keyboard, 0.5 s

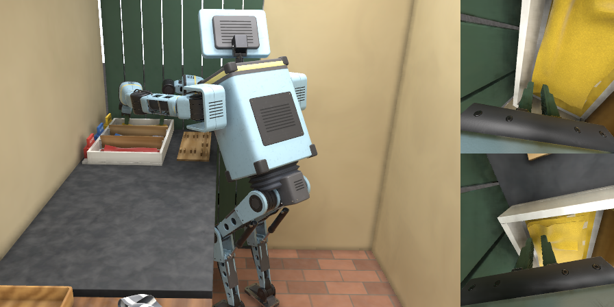R -352 706 2269, -23 95 20, 1 21 -98, 16. L -539 707 2268, -18 92 35, 1 36 -93, 16. Base. Camera 1569, 1 36 93, 100 -3 0

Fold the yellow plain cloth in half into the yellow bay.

R> d6 r39 s14 k1 l1 z8 L> d5 r39 s14 k2 e1 l1 z8
